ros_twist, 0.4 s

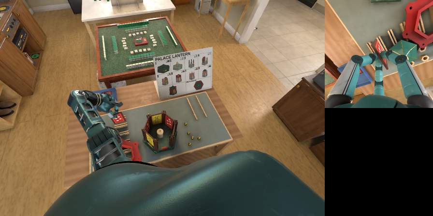R 592 -87 171, -6 -16 -98, -16 98 -15, 1, tips 0 -7 151, 11 6 154, -6 3 151. Base. Head -37 57. Camera 87 -42 893, 43 -33 -84, -60 -80 0

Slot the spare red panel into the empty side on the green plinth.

twist: {linear: {x: -0.123, y: -0.065, z: 0.184}, angular: {x: -0.03, y: 0.14, z: -0.08}}
gripper: {position: 0.008}
thumb: {thumb_x: 0.000, thumb_y: 0.000, thumb_z: 0.000}
index: {index_x: 0.000, index_y: 0.000, index_z: 0.000}
middle: {middle_x: 0.000, middle_y: 0.000, middle_z: 0.000}
cmd_vel: {linear: {x: 0.000, y: 0.000}, angular: {z: 0.000}}
head: {pan: 0.00, tilt: 0.00}
